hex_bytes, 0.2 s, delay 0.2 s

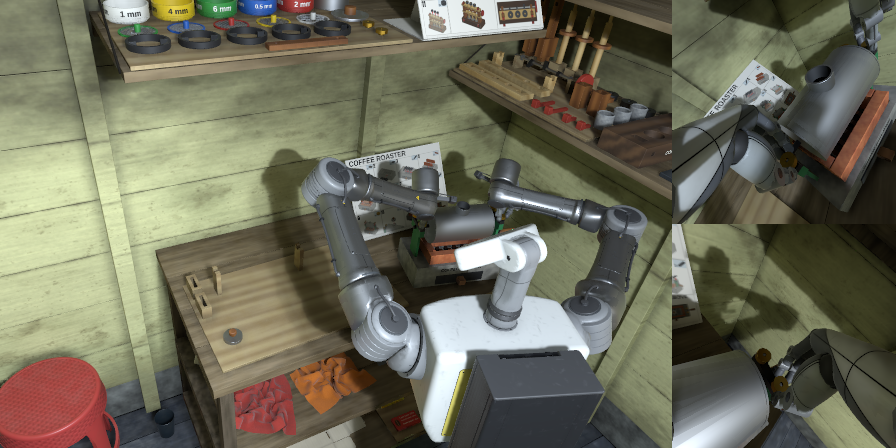R 616 973 1483, 0 100 0, 69 0 73, 20, tips 15 31 134, 26 67 136, 6 68 135, -11 47 60. L 342 973 1416, 1 100 0, -20 0 -98, 20, tips 15 -31 134, 26 -68 136, 7 -67 136, -11 -46 60. Base. Camera 1202, 4 58 82, 100 -7 0

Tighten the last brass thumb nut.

7EF8048068027F2323C047FF7DC7FE80282F8037FF83180480080080080D7FA8037F27F8326C077FB8388048027C88028017D7800800800800800800800
